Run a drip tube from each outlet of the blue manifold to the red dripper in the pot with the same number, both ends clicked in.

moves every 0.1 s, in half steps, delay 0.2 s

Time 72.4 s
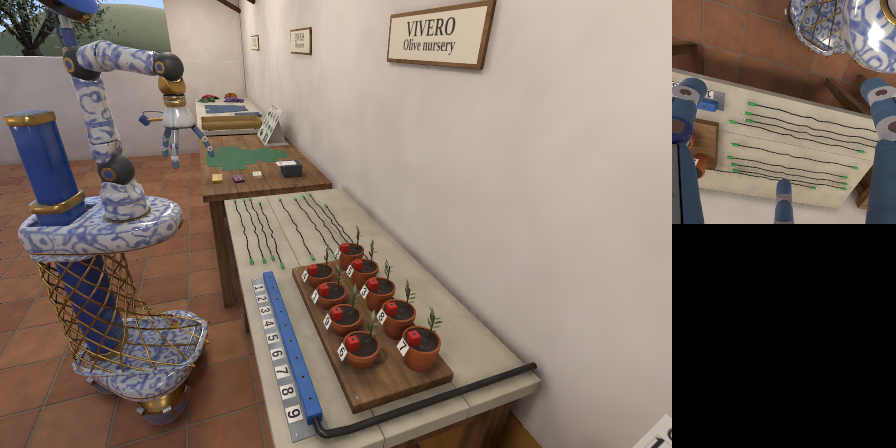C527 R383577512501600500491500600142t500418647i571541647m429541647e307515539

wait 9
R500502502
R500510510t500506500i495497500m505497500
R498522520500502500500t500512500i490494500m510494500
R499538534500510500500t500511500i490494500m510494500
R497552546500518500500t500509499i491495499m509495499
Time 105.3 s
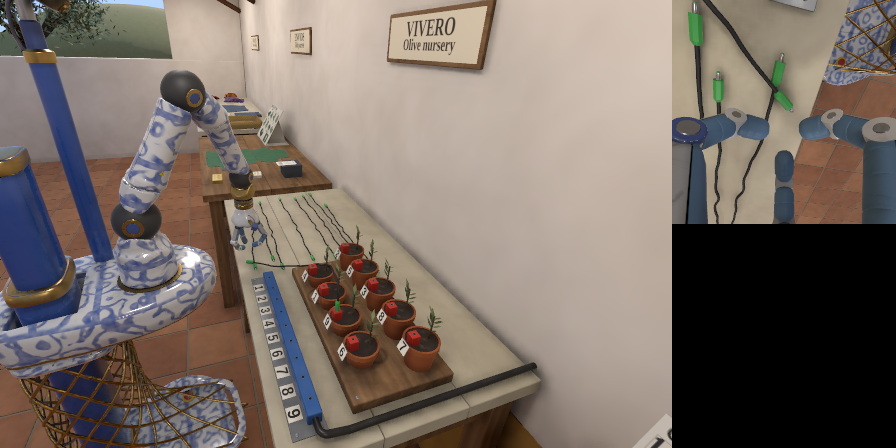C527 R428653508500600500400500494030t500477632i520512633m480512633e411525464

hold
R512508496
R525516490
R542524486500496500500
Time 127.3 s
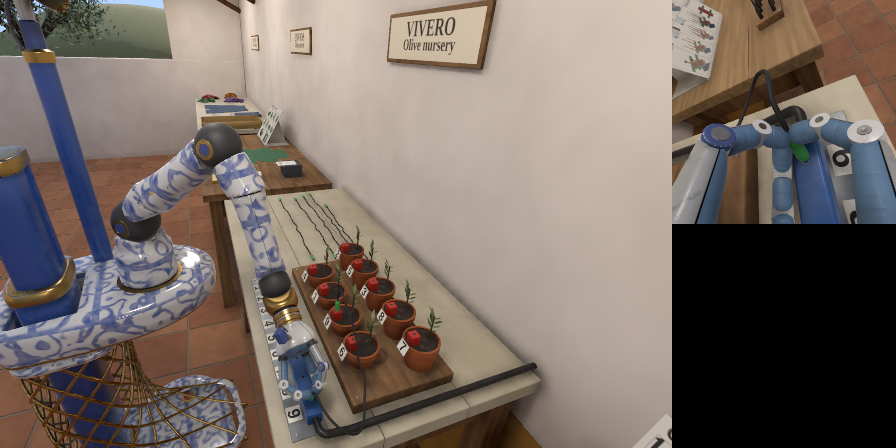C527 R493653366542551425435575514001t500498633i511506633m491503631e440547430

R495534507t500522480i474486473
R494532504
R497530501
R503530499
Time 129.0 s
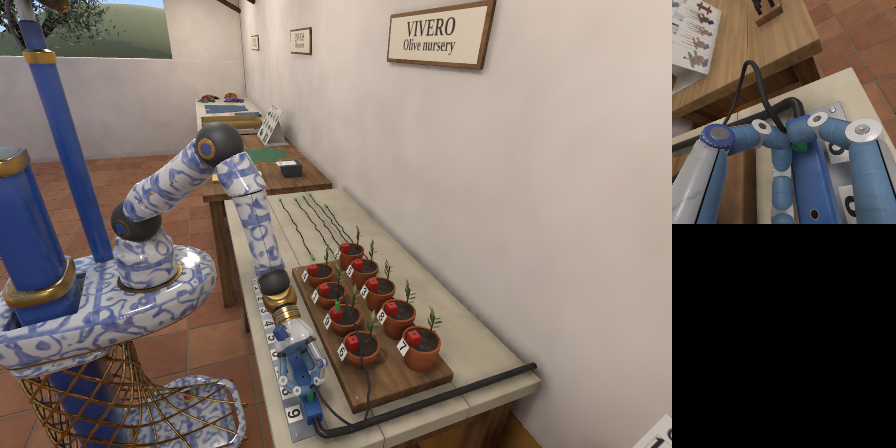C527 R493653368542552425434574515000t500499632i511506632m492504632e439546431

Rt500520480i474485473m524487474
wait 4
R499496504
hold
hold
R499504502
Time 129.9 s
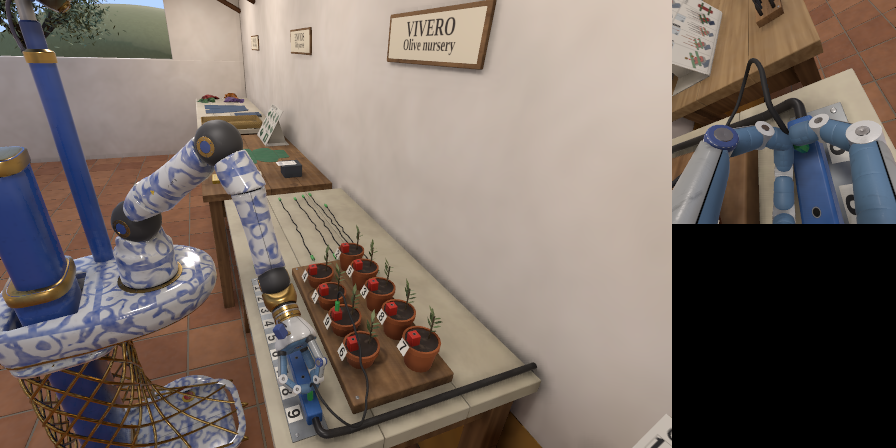C527 R493653368542552425435574515000t500500632i510507632m492505632e439546431

R497510501
R499506504t500511488i481488482m517491483
R499502504t500493497i496497494m502500495
R499498504t500479500i508505500m490507500
R498494506t500478501i509507501m489508502
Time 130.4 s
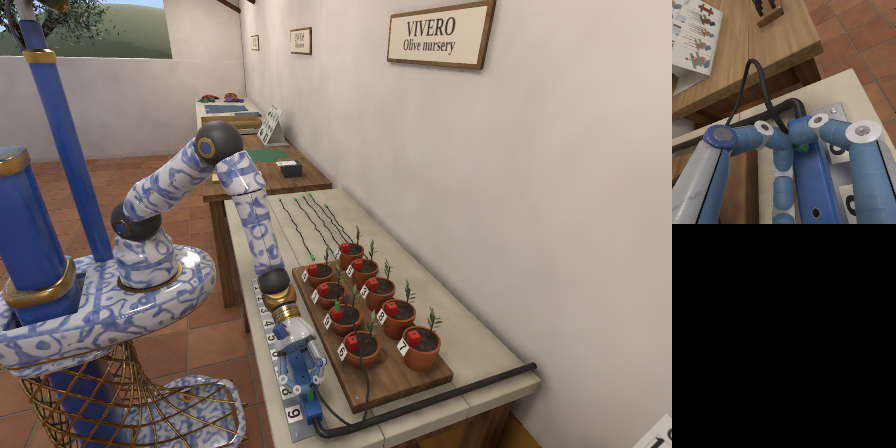C527 R492653368542551425435574515000t500499632i511506632m492504632e440546431

R491484514t500479502i509507501m490507503
R487480523t500493501i505503501
R486470527t500499500i501501500
R483458528t500503500
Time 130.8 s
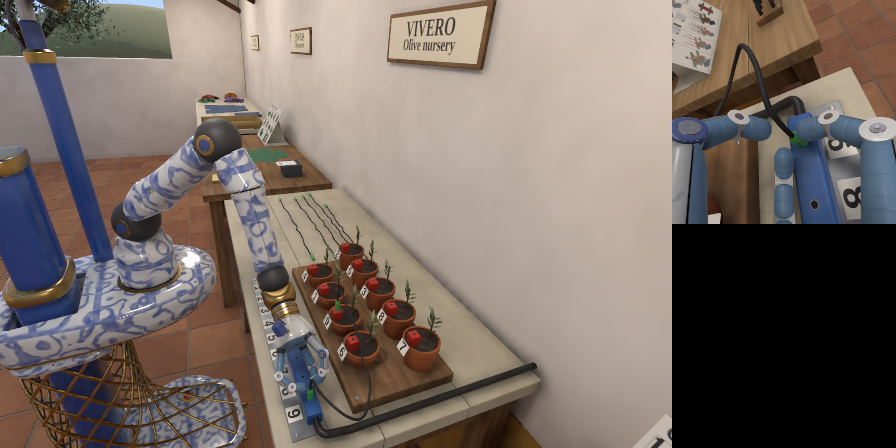C527 R491651371542552425435574515031t500475633i520512633m482511632e437543433

R485436528501504503500e450450524
R487420534502510505500e439444530
R481428550506520511500e444452541
R474448574511532515500e457466539
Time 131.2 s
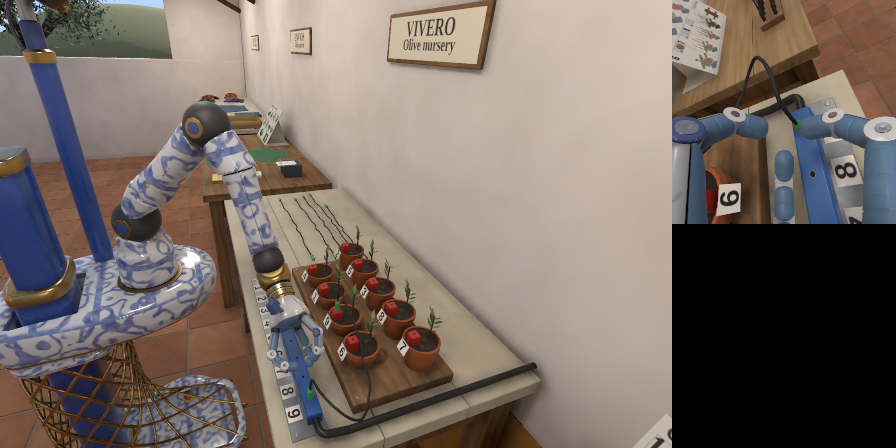C527 R488640377540553425434573516031t500477633i521512633m480512633e427533438

R468472595520550520500e483488523
R461492607529566524500
R458502615538572523500
R458502617542574518500
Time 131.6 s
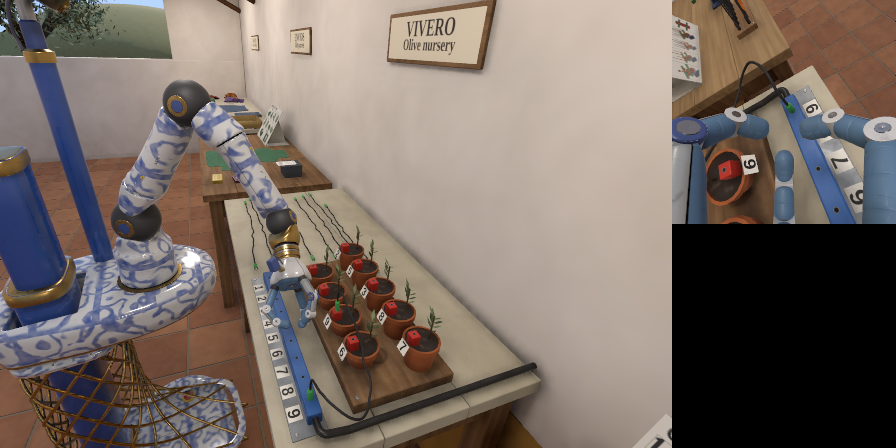C527 R481630394511565424435562544031t500477633i520512633m480512633e422529444

R456500616544574508500
R455498613543574499500
R454498611540572490500
R454498611535572481500
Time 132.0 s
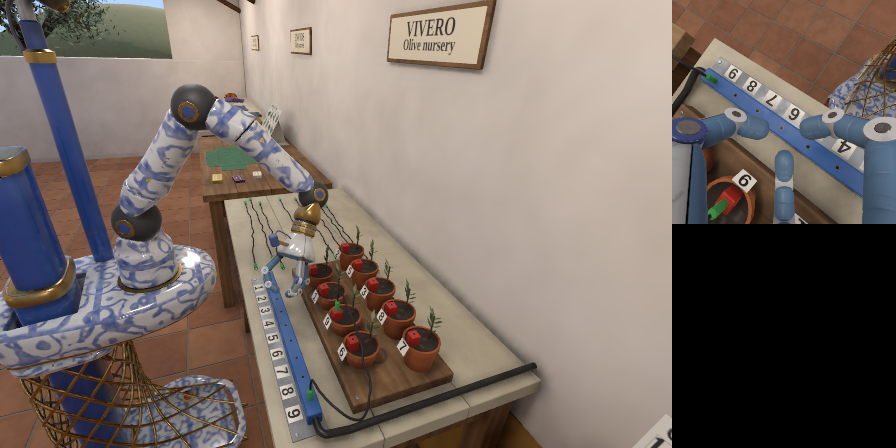C527 R470631421471584454467536587031t500477633i520512633m480512633e423530444

R451498612530570473500
R449498611523570468500
R449498611515570467500
R450498614506568466500
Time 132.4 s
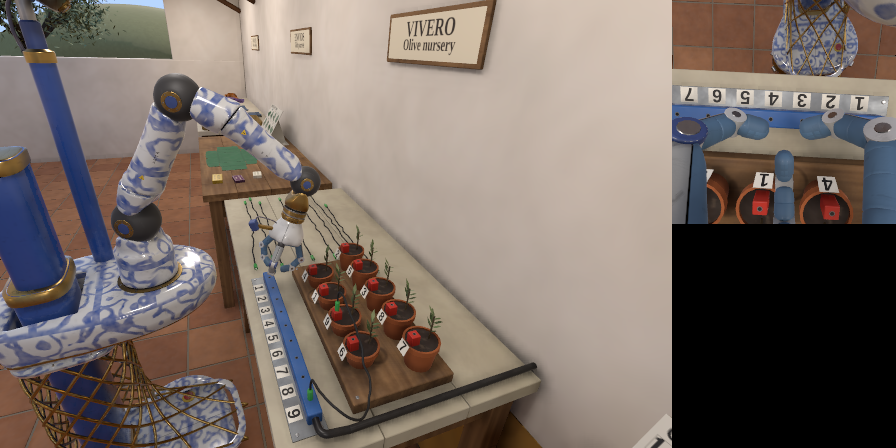C527 R460631446473596492521515597031t500477633i520512633m480512633e409522445

R450498616498568471500
R450500616493568478500
R452504614494564487500
R453512613498560495500
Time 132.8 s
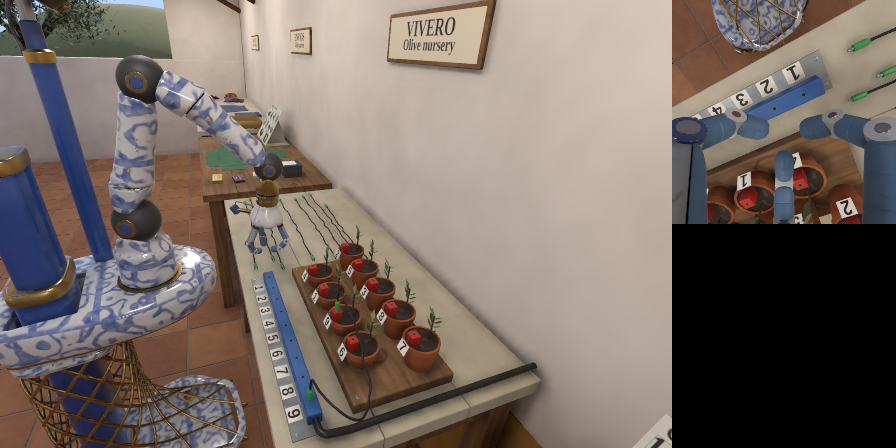C527 R449630472496600501568502573031t500477633i520512633m480512633e392517451

R457538601501548498500
R465562585502534501500
R476578557502522501500
R487580529503512499500
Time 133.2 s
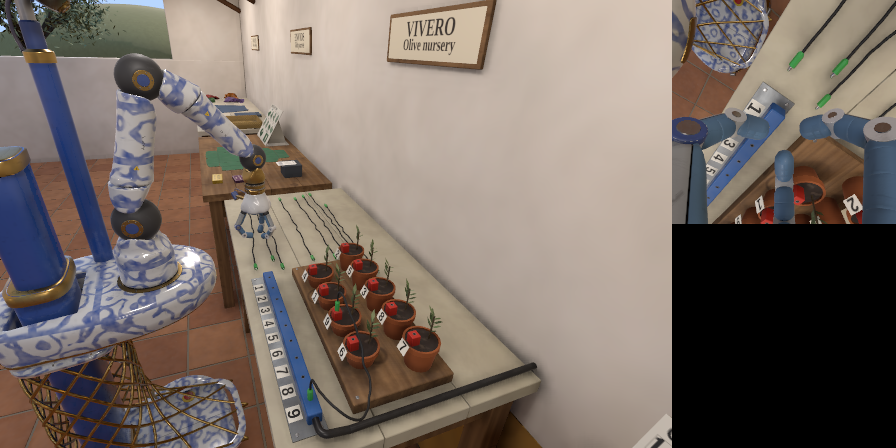C527 R440636495500600499591500540031t500477633i520512633m480512633e397519458

R493564512e550524526
R498540506
R500520500
R500506500500500500500
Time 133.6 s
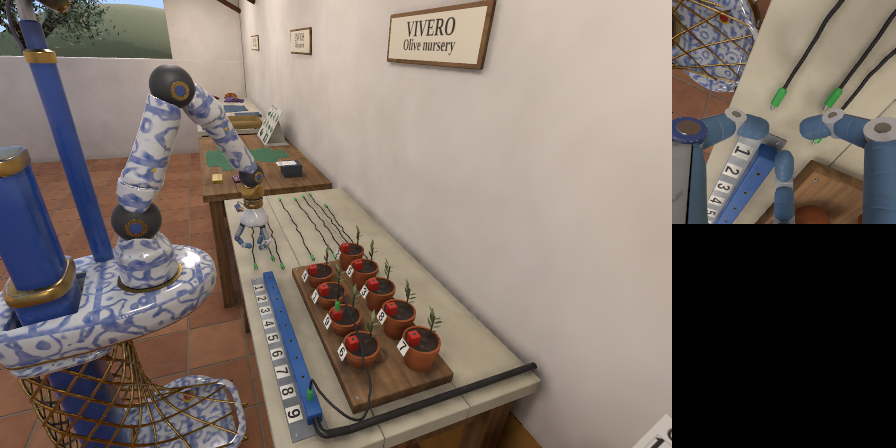C527 R437651501500600500594500533031t500477633i520512633m480512633e408524465

R500500500
hold
R500502500
R499516504
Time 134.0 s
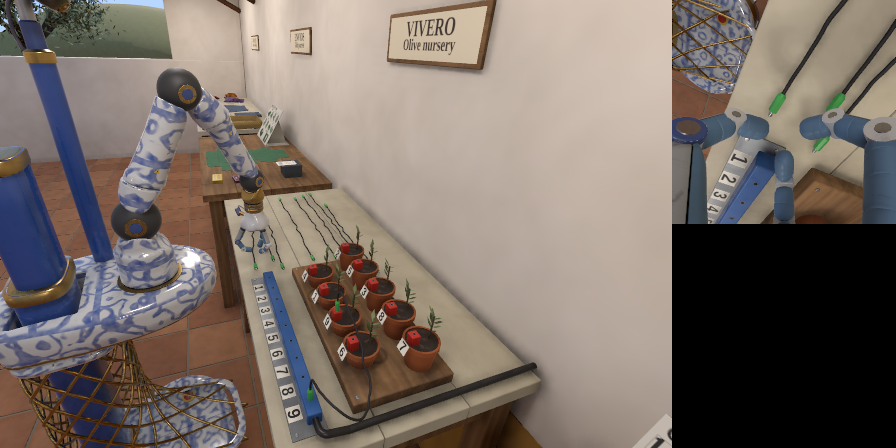C527 R437653501500600500594500533031t500477633i520512633m480512633e409524465

R495534507
R495548509
R495552507
R496548505
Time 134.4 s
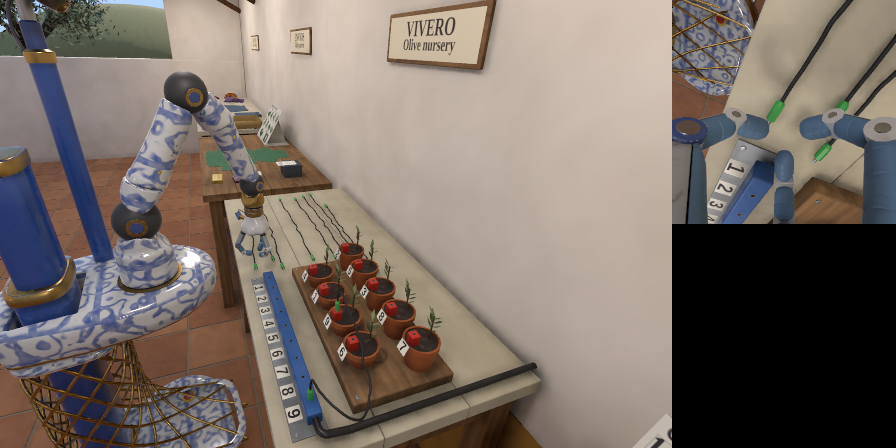C527 R436660503500600500594500533031t500477633i520512633m480512633e413527470

R497542501
R500534500
R500526500
R500514500
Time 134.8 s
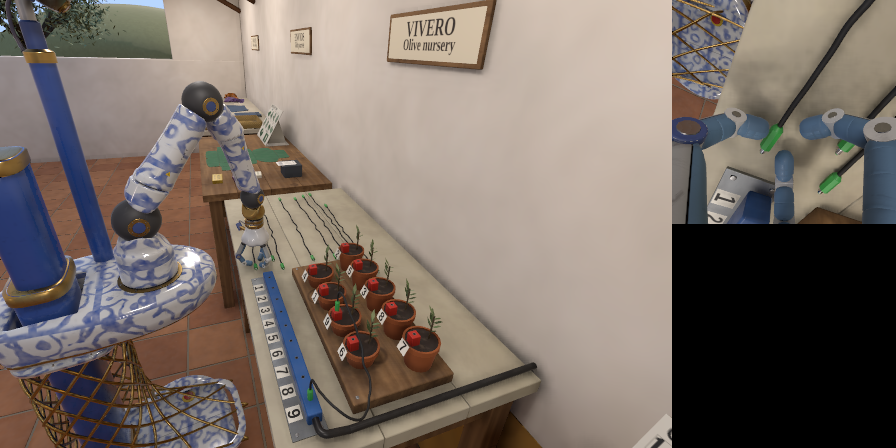C527 R436669504500600500594500533031t500477633i520512633m480512633e418533476

Rt500502501i498499501m502499501
Rt500503501i497498501m503498501
hold
Rt500503501i497498501m503498501
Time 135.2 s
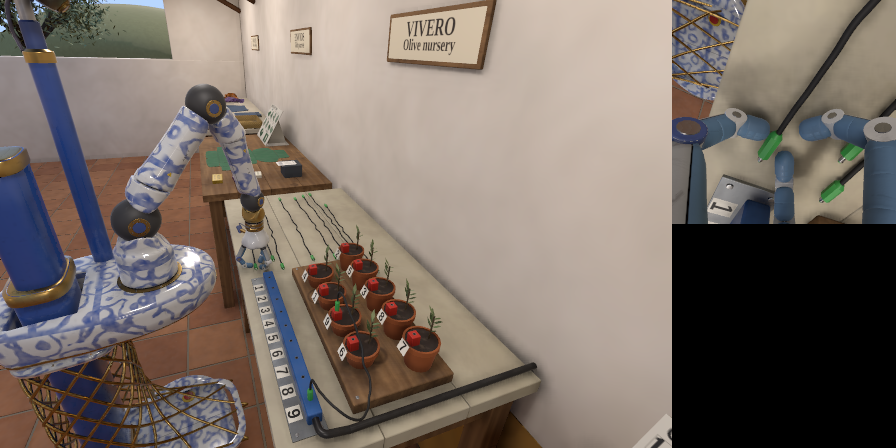C527 R436670504500600500594500533026t500479632i518511631m482511631e419533477

Rt500503501i497498501m503498501
Ri497498501m503498501
R500508500t500503501i497498501m503498501
Rt500503501i497498501m503498501
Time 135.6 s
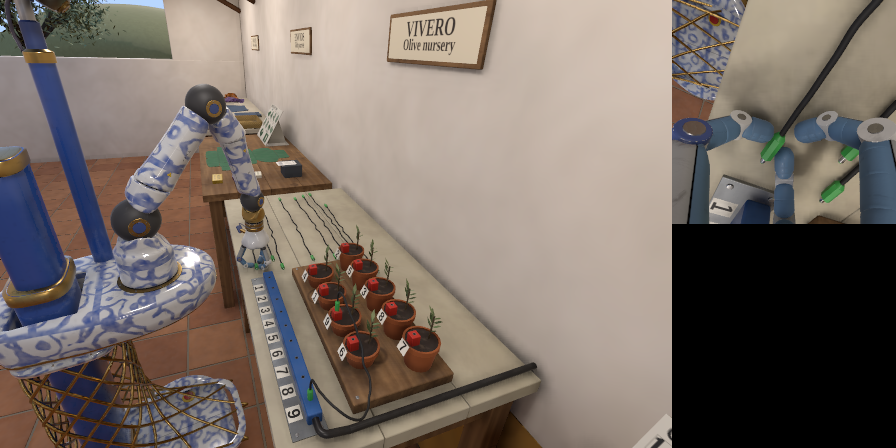C527 R436670504500600500594500533019t500482632i515509631m485509631e419533477

Rt500498501i497498501m499500501
Ri497498501
Ri497498501
Ri497498501
Ri497499502
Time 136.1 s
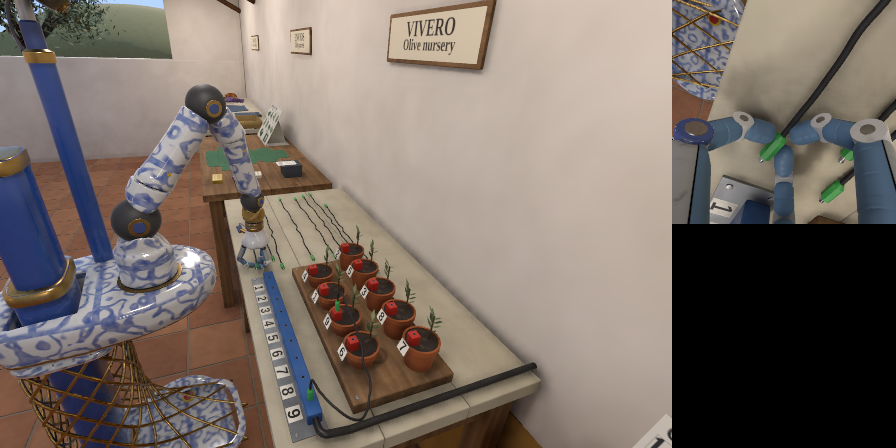C527 R436670504500600501594500533015t500483631i511506631m486507631e419533477

Ri497499502
Ri497499502
Ri497498501
R499508497i497498501
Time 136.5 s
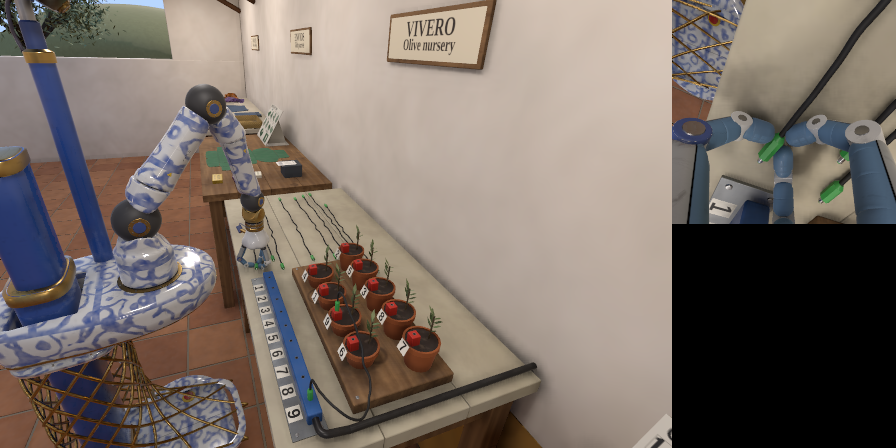C527 R436670504500600501594500533013t500482631i508505631m486507631e419533477

Ri497498501
hold
Ri497498502
hold
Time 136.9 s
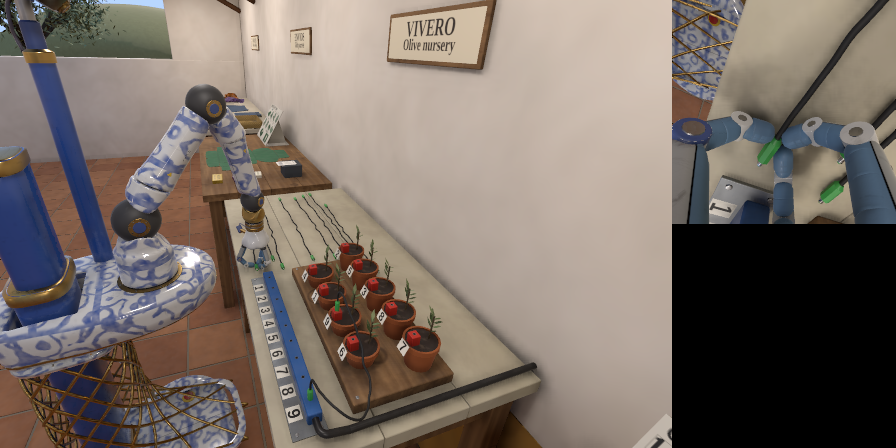C527 R436670504500600501594500533010t500482631i504503631m486507631e419533477

Ri497498502
Rt500499501i499499501
Rt500504499i496498497m505498498
Rt500509496i491495492m511495494
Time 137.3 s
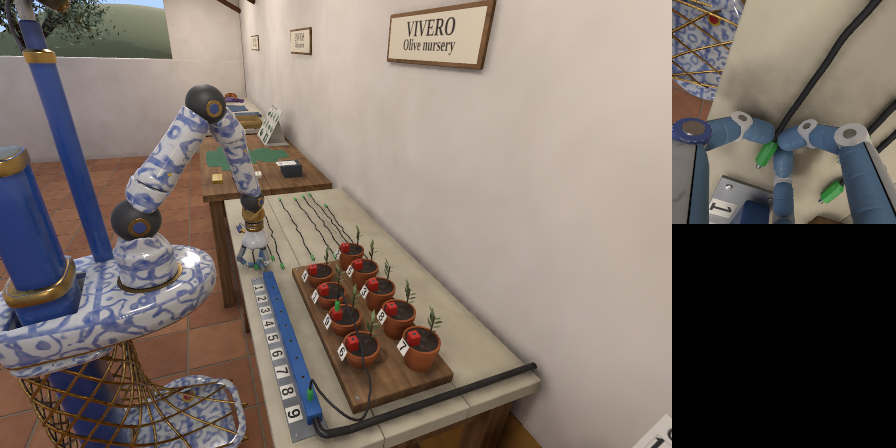C527 R436670504500600500594500533008t500482631i502501631m486507631e419533477

Rt500512494i488493488m514492490
Ri488492489m512493492
hold
hold
